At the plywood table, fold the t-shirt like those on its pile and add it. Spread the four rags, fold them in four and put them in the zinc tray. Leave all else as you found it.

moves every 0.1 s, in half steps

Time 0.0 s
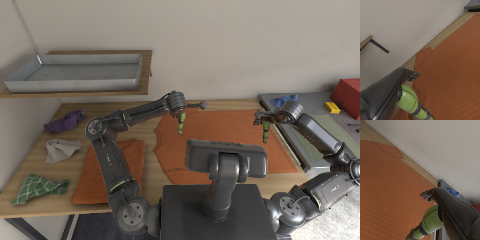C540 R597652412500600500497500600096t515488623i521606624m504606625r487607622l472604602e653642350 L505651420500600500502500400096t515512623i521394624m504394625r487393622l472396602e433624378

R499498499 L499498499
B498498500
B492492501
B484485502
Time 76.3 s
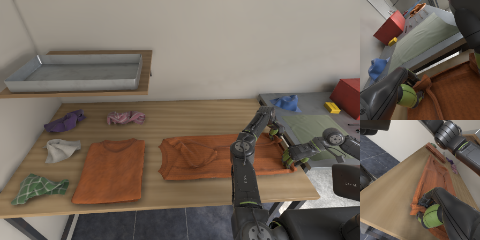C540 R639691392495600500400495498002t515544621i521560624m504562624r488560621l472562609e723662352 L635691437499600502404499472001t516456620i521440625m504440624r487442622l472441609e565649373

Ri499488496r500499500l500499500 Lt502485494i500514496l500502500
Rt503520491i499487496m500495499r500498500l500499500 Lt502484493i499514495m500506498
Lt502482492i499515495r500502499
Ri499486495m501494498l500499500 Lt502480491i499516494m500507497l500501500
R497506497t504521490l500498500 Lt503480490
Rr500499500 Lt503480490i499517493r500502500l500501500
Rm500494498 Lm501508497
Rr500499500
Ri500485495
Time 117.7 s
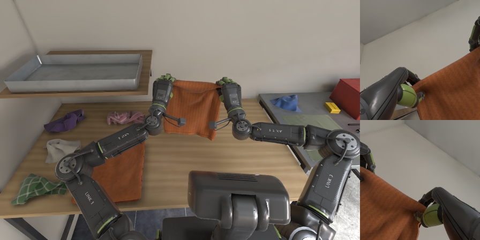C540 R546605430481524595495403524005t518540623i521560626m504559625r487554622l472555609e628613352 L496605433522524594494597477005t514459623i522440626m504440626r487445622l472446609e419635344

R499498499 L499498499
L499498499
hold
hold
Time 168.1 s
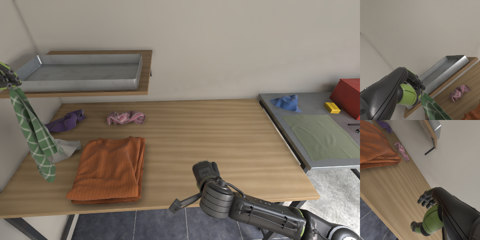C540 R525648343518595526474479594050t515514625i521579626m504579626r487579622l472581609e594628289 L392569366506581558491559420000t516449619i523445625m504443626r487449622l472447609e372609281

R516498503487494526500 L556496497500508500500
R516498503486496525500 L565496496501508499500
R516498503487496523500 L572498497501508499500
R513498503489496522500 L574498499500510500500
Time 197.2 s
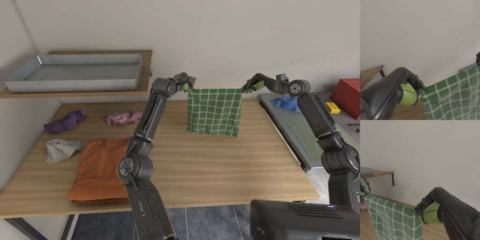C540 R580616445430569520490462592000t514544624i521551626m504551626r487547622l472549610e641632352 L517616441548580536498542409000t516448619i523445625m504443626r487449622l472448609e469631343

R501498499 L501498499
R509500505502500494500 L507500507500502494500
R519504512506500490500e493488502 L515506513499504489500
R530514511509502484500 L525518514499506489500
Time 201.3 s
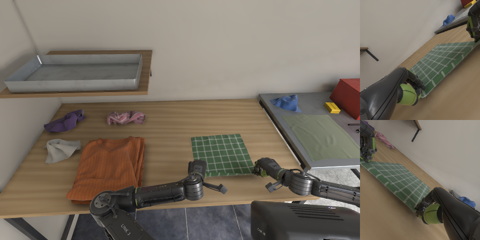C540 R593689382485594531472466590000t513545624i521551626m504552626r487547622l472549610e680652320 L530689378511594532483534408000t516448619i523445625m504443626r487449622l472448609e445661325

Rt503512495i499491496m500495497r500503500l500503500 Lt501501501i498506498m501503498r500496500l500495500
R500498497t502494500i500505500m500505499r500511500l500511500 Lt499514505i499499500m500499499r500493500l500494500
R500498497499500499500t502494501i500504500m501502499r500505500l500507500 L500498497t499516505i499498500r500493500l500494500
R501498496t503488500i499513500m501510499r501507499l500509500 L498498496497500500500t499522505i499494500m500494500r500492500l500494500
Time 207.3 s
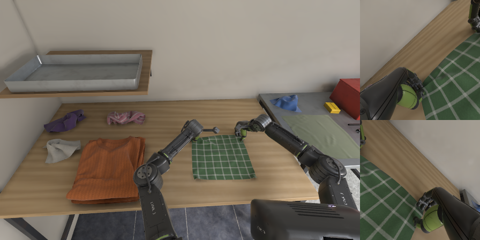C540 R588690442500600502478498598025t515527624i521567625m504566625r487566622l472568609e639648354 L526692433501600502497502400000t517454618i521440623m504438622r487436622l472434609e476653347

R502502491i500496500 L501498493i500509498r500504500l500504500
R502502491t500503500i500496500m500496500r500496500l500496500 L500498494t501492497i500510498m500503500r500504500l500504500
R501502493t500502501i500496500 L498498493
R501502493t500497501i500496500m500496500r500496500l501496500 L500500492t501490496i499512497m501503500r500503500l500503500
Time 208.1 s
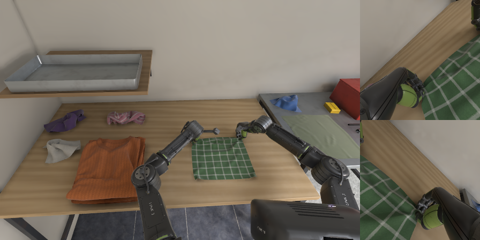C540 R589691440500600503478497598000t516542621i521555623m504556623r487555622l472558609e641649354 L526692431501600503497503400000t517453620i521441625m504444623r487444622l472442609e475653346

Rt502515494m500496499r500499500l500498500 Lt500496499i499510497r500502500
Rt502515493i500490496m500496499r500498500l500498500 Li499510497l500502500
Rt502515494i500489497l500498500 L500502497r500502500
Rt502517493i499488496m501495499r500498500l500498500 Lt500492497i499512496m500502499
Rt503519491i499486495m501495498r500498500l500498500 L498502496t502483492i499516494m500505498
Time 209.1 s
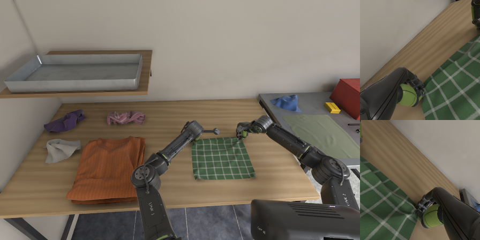C540 R589691439500600503478497598000t516543622i520555625m504552624r487550622l472552609e641649354 L526691430501600503497503400000t516453621i520441626m504445624r487448622l472446609e475653346

Rl500499500 Lt502481491
Rt503523489m500494497 Lt502481490r500501500l500501500
Lt502481490i498519492m501506497l500501500
Ri499484493 Lt502481490r500502500l500501500
Rm501493497r500499500l500499500 Li497519492
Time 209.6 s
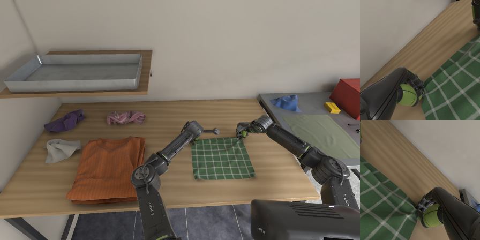C540 R589691439500600503478497598000t515543622i520555625m503552624r487549622l472551609e641649354 L526691431501600503497503400000t517452621i522442626m504446624r487449622l472447609e474653346

hold
hold
L499504499499498501500
Li500520492
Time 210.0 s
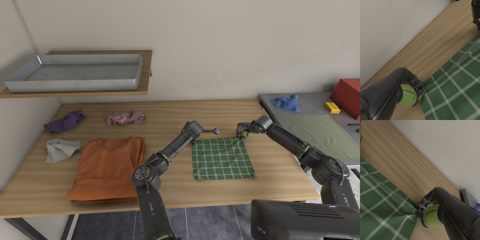C540 R589691439500600503478497598000t514543622i518555625m503551624r487548622l472550609e641649354 L526691431501600503497503400000t515453621i520442626m504447624r487450622l472447609e475653347

hold
Lt503480490
Ll500501500
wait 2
R500492494501500501500 L500494494501500501500
R500482492504500501500 L500482492506502500500
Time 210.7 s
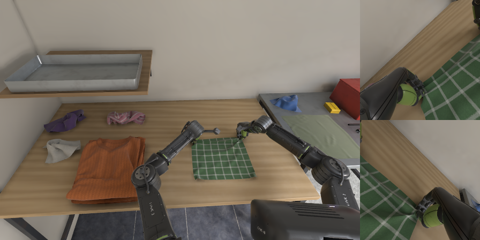C540 R589690439499600503478497598000t514543622i518555625m503551624r487548622l472550609e642649353 L526691430500600503498503400000t516452621i521442626m504446624r487450622l472448609e475653346

R501468484509500502500 L501468484511502499500
R501458474513500503500 L500458476514502499500m500506498
R502456467516500503500e539484481 L502456470514504499500
R502460464516500503500i502483493 L502460467514504499500e471490488
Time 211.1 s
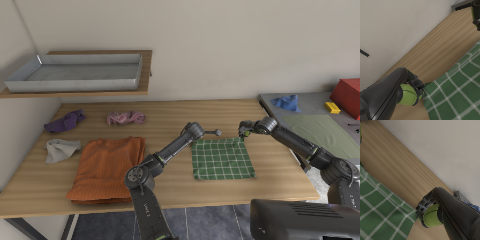C540 R589683435498599512478488597000t514543622i518555625m503551624r487548622l472550609e649646350 L526684427501599512496512401000t516452621i521442626m503447624r487450622l472448609e469652344

R501466460513498503500 L502468464514504499500t503480489i499521491m501507497
R501470460513498503500t504524488 L501470463514504499500r500501500
R502478456516498503500 L500478457514504499500i497520492l500501500
R502480453516496503500i495484493 L502480456515504498500i493517493
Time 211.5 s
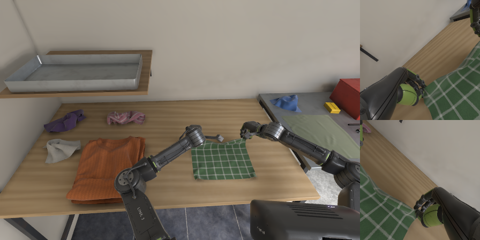C540 R589677427495597523478477595000t517543622i525554625m504550624r487548622l472550609e657645345 L526678419502597523493523403000t517451621i527444626m504447624r487451622l472448609e461651340

R501484450514496505500 L502486453515506498500
R501486450514496505500 L502490453514506499500i496518492
R501490450514496505500r500499500l501499500 L502492453514504499500i498519492
R503494449514496505500 L503492452515504498500e472504478
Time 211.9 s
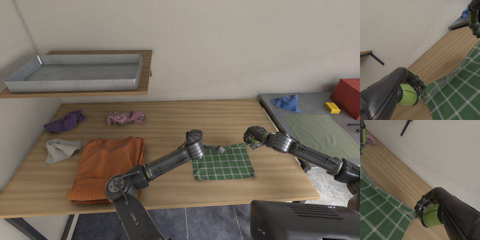C540 R590674417491594534476465591000t516544622i523554625m504550624r487548622l472550609e665647339 L527675410504594535490535407000t516451621i524444626m504447624r487451622l472449609e455654335

R503498449514496505500i497483493 L501496450515506498500t503480490
R503500449516498503500 L501500450515506498500
R501504450516498503500e527512470 L502508453515506498500
R501510450514496505500t503524488m501494497e525512469 L500512455514504499500
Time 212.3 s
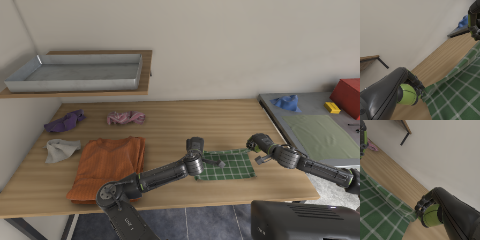C540 R590675407488589544476454585000t516544622i522554626m504550624r487547622l473549609e672650332 L527675400507589545487546412000t514451621i520443626m503447624r487451622l472449609e449656330

R502514453514496505500e525514469 L500514455514504499500
R503518452513496503500 L503518454515506498500
R503518452514496505500 L502518456515506498500
R503518454516496506500i498482492m501493497 L500520457515504498500
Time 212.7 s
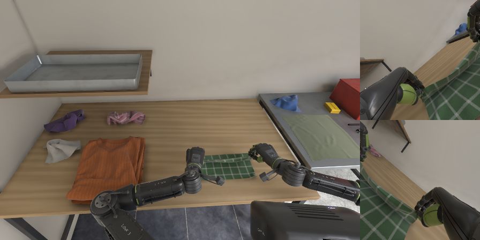C540 R591678397484583553475444579000t516544622i522555626m504550624r487547622l473549609e677654325 L528679391510583555485556418000t514451621i520443626m503447624r487451622l472449609e444662324

R502522456516496506500 L502524459517504496500
R501526460514496505500 L501526460517504496500
R500524467513496503500t502524488i491487494 L501524469514504496500e492522476
R501518477510498504500 L500518479510504498500
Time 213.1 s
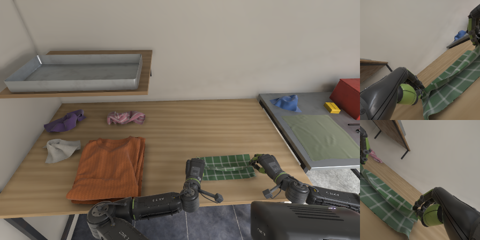C540 R591683389479576562475435572000t516545622i526552625m504551624r487547622l473549609e681659318 L528684383514576564484565426000t514451621i520443626m503447624r487451622l472449609e442668319

R499508489i494485493 L502510489
Ri498482492
R499498499500498500500m501490495
hold
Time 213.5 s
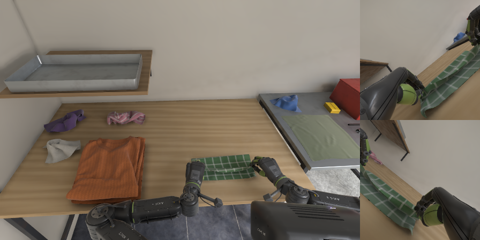C540 R591685388478574563475433570000t514546622i521554626m504553626r487547622l473549609e681660317 L528685382515574565484567427000t514451621i520443626m503447624r487451622l472449609e441669317

hold
R500498500 L499498499
hold
hold
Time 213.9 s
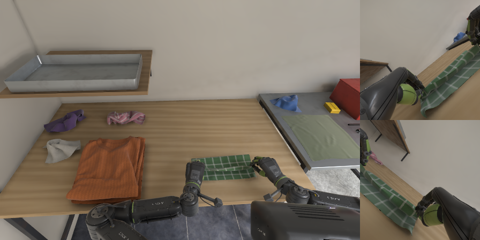C540 R591685388477574563475433570000t514546622i520555626m505553626r487547622l473549609e681660316 L528685382515574565484567427000t514451621i520443626m503447624r487451622l472449609e441669317

hold
hold
hold
hold
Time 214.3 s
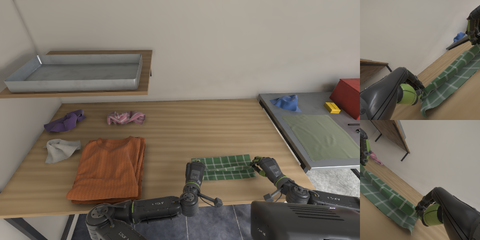C540 R591685388477574563475433570000t514546622i520555626m505553626r487547622l473549609e681660316 L528685382515574565484567427000t514451621i520443626m503447624r487451622l472449609e441669317

hold
hold
hold
hold
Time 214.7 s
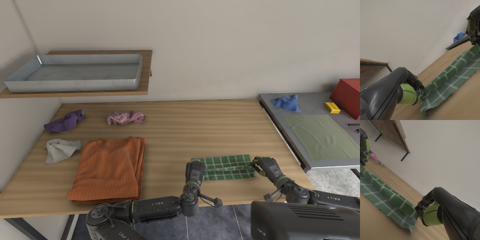C540 R591685388478574563475433570000t514546622i520555626m505553626r487547622l473549609e681660316 L528685382515574565484567427000t514451621i520443626m503447624r487451622l472449609e441669317

hold
hold
hold
hold
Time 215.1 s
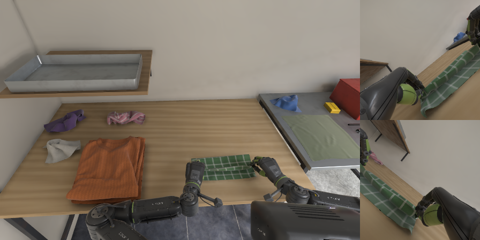C540 R591685388477574563475433570000t514546622i520555626m505553626r487547622l473549609e681660316 L528685382515574565484567427000t514451621i520443626m503447624r487451622l472449609e441669317

hold
hold
hold
hold
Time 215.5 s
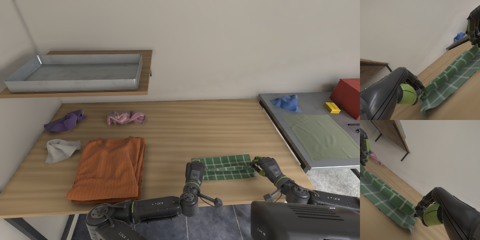C540 R591685388478574563475433570000t514546622i520555626m505553626r487547622l473549609e681660317 L528685382515574565484567427000t514451621i520443626m503447624r487451622l472449609e441669317

hold
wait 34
R497506492504500501500 L497506492504500498500
R493516483507500501500 L494516486508500497500
R493520481509500502500 L493520483510500498500
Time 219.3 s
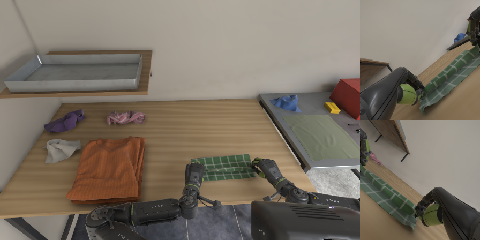C540 R590687386477572565475431568000t514546622i519555626m505552626r487547622l473549609e681662316 L528687381515572567485569429000t514451621i520443626m503447624r487451622l472449609e440671315

R493516481507500504500 L495518485510500498500
R495510488506500502500 L497510489
hold
R500500500500500500500
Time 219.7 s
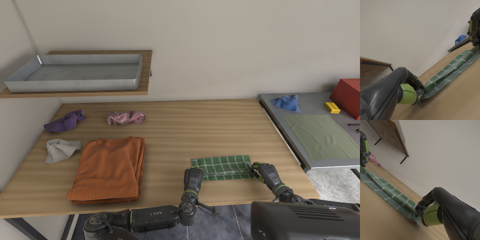C540 R590689384476569568477428565000t514546622i519555626m505552626r487547622l473549609e681665315 L527690379516569570485572432000t514451621i520443626m503447624r487451622l472449609e440674313

hold
hold
R499498501 L500496503
R497496503t503515493i501486494m500494496r500503500l499503500 Lt503488494i500514494m501503498r500498500l500498500
R496494504t502500499i501496497m499502498r500507500l498508501 L500494503t502503500i501505497m501497500r500493500l501494500
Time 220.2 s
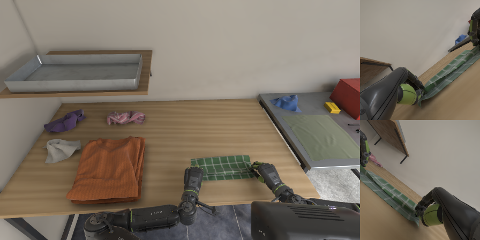C540 R589689385476569568477428565000t514546622i520556626m505553626r487548622l473550609e681665315 L527689379516569570485572432000t514451621i520443626m503447624r487451622l472449609e440674313

R497494503t501490502i500503499m499506499r500510500l500511500 L500494503t501514503i501498499m501493501r501493500l500490500
R499494504t500484503i499507499m500510499r500512500l500512500 L502492504t501519503i500494499m500490501r501491499l500489500
R499492504t500485503r500508500l501506499 L502492504t500518503r500492500l500494500
R497492503t500489501i500507500m500507500r500508500l500507500 L502494504i500493500m500494500r500492500l500493500
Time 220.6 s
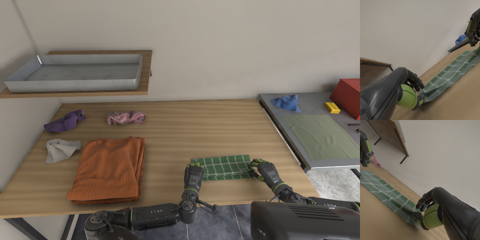C540 R589688386476569568477428565015t515532624i521562625m504562625r487561621l472563609e680665316 L527688380516569570485572432016t515469624i521438625m504437625r488440621l473437609e440673314

R497494503i500505500m500505500r500507500l500507500 L500494503t500506500i500494500m500495500r499492500l500493500
R499494504t500496500i500505500m500505500r500506500l500507500 L500494503t500503500m500496500r500493500l500493500
R499494504 L500494503m500497500r500496500
L500496503
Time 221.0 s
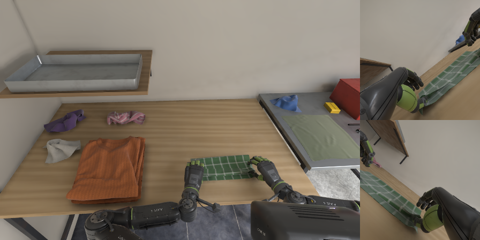C540 R589687387476569568477428565028t515526624i521568625m504568625r487568622l472570609e680664317 L528687381516569570485572432027t515474624i521432625m504432625r488431622l473430609e440673314

Rr500501500
hold
hold
R500496500496500499500t500499500i500501500r500501500l500501500 L500496500496500502500t500501500i500498500m500499500r500499500l500499500
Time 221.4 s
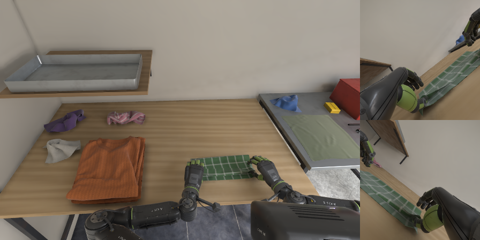C540 R589687387476570568477428566029t515525624i521568625m504569625r487569622l472571609e680664317 L528687381516570570485572432028t515475624i521432625m504431625r488431622l473429609e440673314

R497494503490502496500t500497500i500503500m500503500r500503500l500503500 L500496503489498503500t500503500i500496500m500497500r500497500l500497500
R496494504483502493500 L500494506483498504500r500497500
R495494506478502491500t500496500i500504500m500504500r500504500l500504500 L500494508478498504500t500504500i500496500m500496500r500496500l500496500
R495494506475502492500 L500492508475498504500
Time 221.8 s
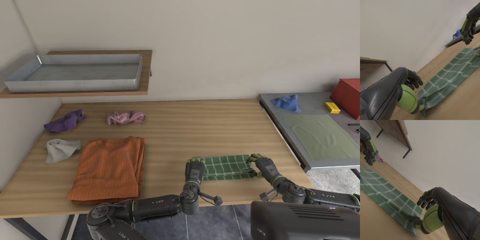C540 R588686388481579558474439575036t515522624i521572625m504573625r487573622l472575609e679662320 L528687383513579560484561422036t515478624i521427625m504427625r488427622l473425609e441669318

R495494506475502492500t500496500i500503500m500503500r500503500l500504500e489470528 L502492507475498504500t500504500i500497500m500497500r500496500l500496500e509466526
R495494506475502492500r500502500l500502500 L502494504475498504500m500498500
R495496506475502492500t500497500i500503500m500503500r500503500l500503500 L500496506475498504500t500503500i500497500m500497500r500497500l500497500
R495496503475502492500 L502496504475498504500
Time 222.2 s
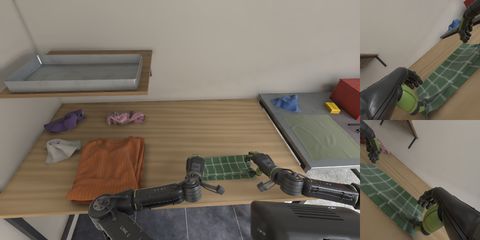C540 R587686388486590542472456585043t515518624i521576625m504576625r487576622l472578609e676656326 L528687383509589544483545412043t515482624i521424625m504424625r488423622l473421610e444663323

R495496503477502493500t500498500i500502500m500502500r500502500l500502500 L502496504476498506500t500502500i500498500m500498500r500498500l500498500
R493496502477502493500 L503496503476498506500
R493498502475502492500t501498500i500502500m500502500r500502500l500502500 L504496504475496504500t500502500i500498500m500498500r500498500l500498500
R493500502475502492500 L504500504475496504500
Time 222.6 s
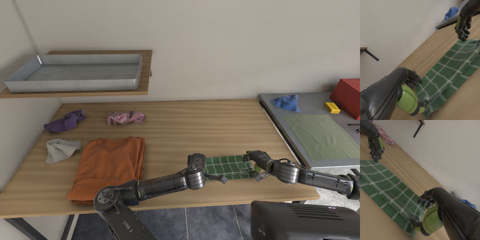C540 R586686388492596525472474592047t515516624i521578625m504578625r487578622l472581609e672652332 L529687384505596526484527405047t515484624i521422625m504422625r488421622l473419610e447659328

R495502503477504493500t500498500i500502500r500502500 L503502503475498504500t500502500
R493504502477504493500 L504502501475498504500m500499500r500499500
R494506500477502493500t500499500 L504504501476498503500
R494504500481502494500 L504506501482498502500e518486516
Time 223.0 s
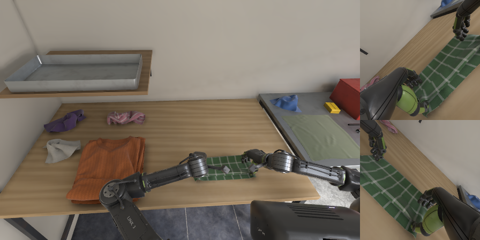C540 R585688389497600508473491596049t515515624i521579625m504579625r487580622l472581609e667650337 L529688384502600508485508402049t514485624i521421625m504421625r488420622l473419610e451656332

R496502499486502495500 L503504500487498502500
L503500500493498502500
R499498499 L500498500497500500500
hold
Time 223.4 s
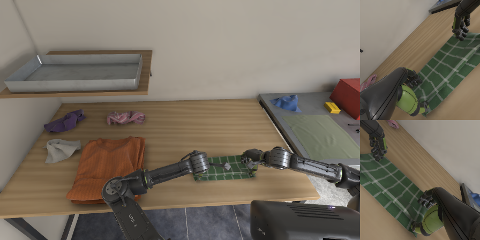C540 R585688388499600504473496596049t515515624i521579625m504579625r487580622l472581609e665649339 L530689384501600503485503401049t514485624i521421625m504421625r488420622l473419610e453654334

hold
R499500499496500499500 L500500497494500500500
R500504497490500496500 L500504497490500502500
R500504492489500498500 L502504494490500502500
